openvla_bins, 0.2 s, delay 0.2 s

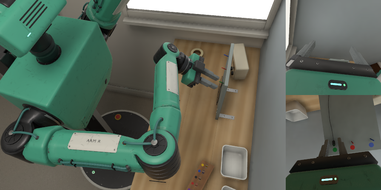R 263 -48 872, 87 42 25, 29 -86 43, 27. L 294 -373 802, 78 59 -18, -55 52 -66, 110. Camera 1829, -16 -48 -86

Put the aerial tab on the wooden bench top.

131 129 128 128 128 128 62 128 128 128 128 128 128 255
